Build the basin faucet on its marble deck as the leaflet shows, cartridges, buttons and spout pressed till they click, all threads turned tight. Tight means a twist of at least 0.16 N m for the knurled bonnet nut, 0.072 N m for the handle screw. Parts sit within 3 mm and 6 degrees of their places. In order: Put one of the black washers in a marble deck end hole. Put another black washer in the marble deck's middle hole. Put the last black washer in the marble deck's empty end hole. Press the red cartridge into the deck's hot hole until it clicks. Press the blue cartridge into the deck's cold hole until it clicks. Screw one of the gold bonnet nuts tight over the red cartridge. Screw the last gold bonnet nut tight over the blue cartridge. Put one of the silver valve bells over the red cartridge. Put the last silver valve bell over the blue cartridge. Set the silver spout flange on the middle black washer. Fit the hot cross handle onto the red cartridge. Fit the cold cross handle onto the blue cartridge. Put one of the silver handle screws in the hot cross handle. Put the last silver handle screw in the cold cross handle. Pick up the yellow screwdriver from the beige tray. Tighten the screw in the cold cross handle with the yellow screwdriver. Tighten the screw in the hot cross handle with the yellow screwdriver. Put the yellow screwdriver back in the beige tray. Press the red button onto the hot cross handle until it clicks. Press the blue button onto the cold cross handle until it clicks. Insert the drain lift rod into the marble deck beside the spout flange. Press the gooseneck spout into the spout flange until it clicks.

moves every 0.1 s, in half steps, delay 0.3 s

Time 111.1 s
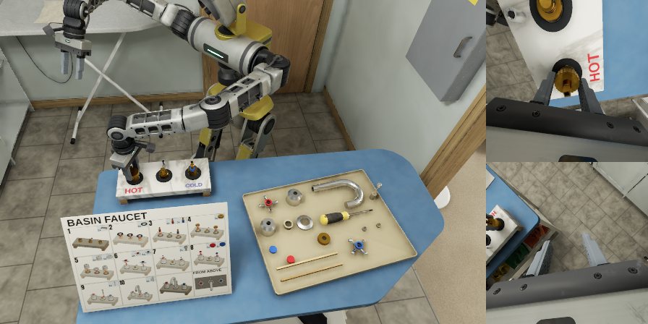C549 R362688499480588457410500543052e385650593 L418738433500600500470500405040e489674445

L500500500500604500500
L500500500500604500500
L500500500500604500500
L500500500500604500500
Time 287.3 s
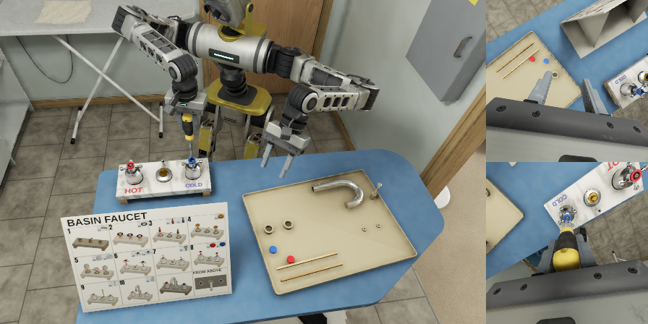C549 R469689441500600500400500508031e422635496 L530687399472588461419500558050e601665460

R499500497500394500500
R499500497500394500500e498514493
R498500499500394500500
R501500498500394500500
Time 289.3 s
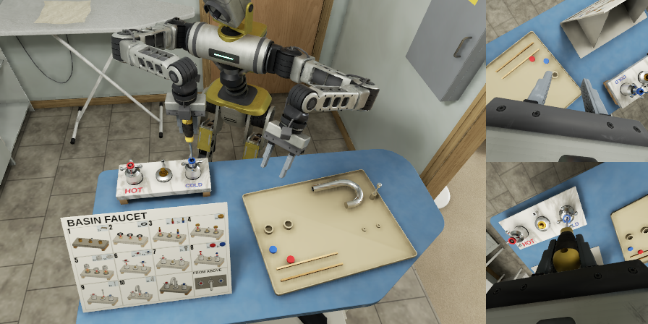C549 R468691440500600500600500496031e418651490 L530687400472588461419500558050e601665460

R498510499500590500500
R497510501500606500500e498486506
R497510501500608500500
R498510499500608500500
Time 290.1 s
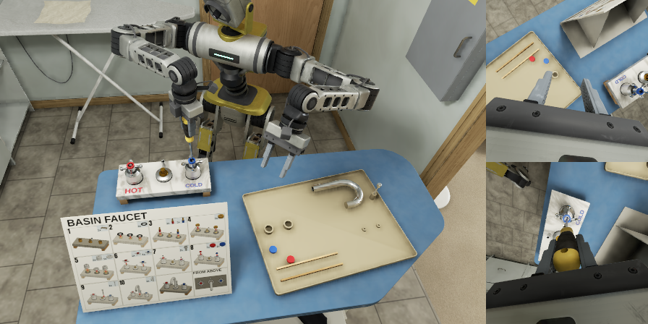C549 R468691440500600500555500416031e418647491 L530687400472588461419500558050e601665460

R500510500502608501500e506480508
R500510500500608500500
R501510503500608500500
R502510501500610500500
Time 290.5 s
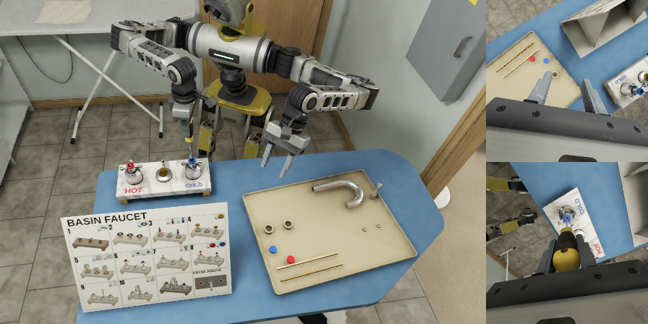C549 R468691440500600500478500402031e418644493 L530688400472588461419500558050e601666460

R502510501500610500500
R502510501500608500500
R502510501500608500500e512478508
R501510498502608501500
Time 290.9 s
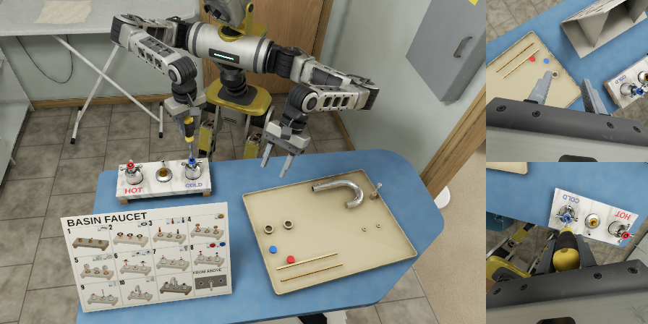C549 R468691441500600499415500448031e419640494 L530687400472588461419500558050e601665460

R501510498502608501500
R503510499500608500500
R501510498500606500500
R501510498500588500500
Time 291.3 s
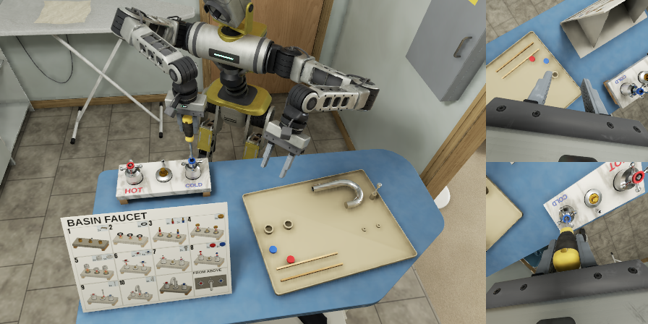C549 R469691441500600500403500524031e422636496 L530687400472588461419500558050e601665460

R501510498500566500500
R500510500500546500500
R500510500502532501500
R500510500502518501500
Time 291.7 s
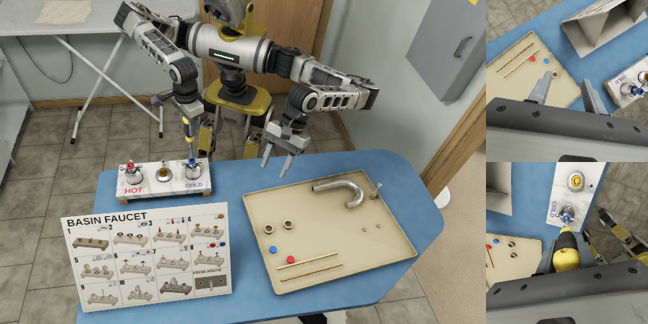C549 R469691441500600499444501583031e424632498 L530687400472588461419500558050e601665460

hold
R498510499
hold
hold
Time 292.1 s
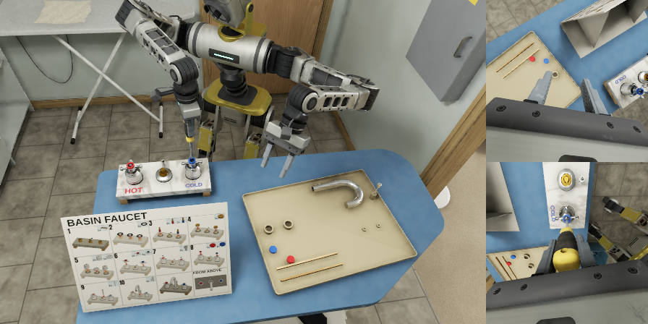C549 R469691441500600499466500594031e426631498 L530687400472588461419500558050e601665460

R500504500500486500500
R498496499500472500500
R498488499501474498500
R500478500500482500500
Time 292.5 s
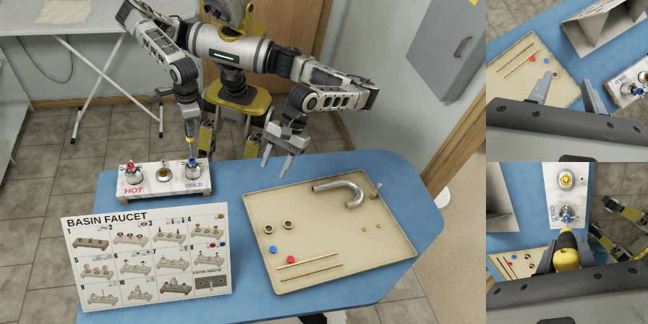C549 R469691440500600500466500594031e426631498 L530687400472588461419500558050e601665460

R499474502500490500500
R502476501
R500480500
R500486500
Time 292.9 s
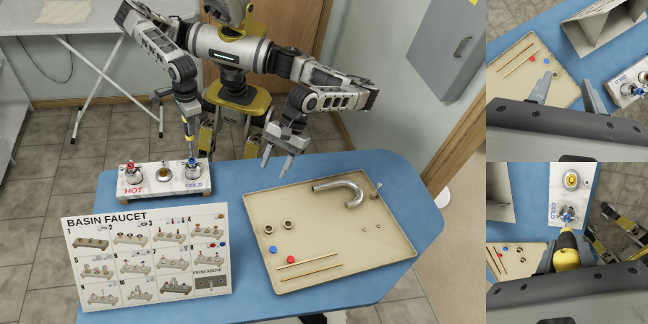C549 R469689440500600500450500587031e425631498 L530688399472588461419500558050e601665460

Re508492502
R500498500
hold
hold
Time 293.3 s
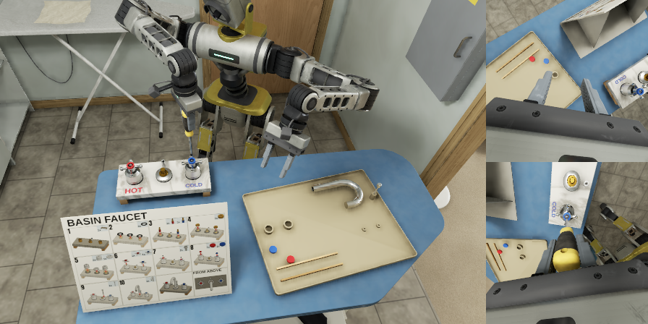C549 R469685441500600500449500586031e425630499 L530687399472588461419500558050e601665460

R494500498500486500500
R486498498500470500500
R478498497500456500500
R472498495500444500500
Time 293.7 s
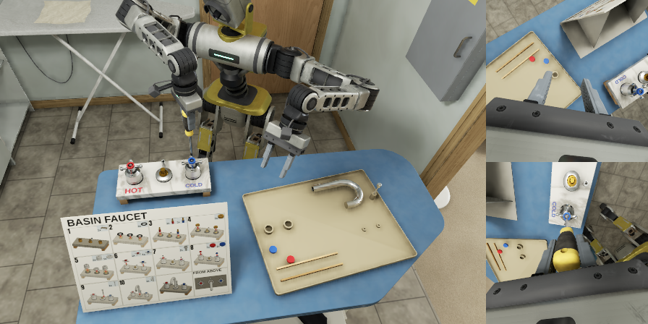C549 R469684440500600500449500586031e426629499 L530688399472588461419500558050e601665460

R470498494500438500500
R470498494500436500500
R470498494499436502500
R470496494499436502500
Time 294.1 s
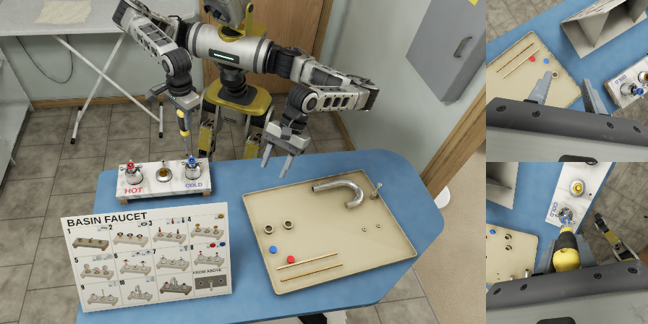C549 R465684440500600500425500566031e423632499 L530687399472588461419500558050e601665460

R470498494500436500500
R470498494500436500500
R470498494502436501500
R470496494502436501500
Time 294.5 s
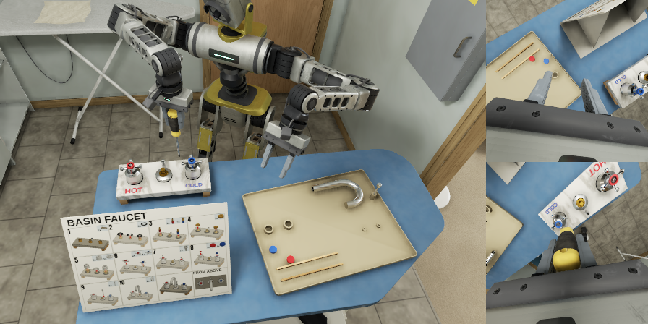C549 R458684438500600500403500523031e418635498 L530688399472588461419500558050e601665460

R470498494500436500500
R470498494500436500500
R470498494500436500500e488506505
R470496494500436500500
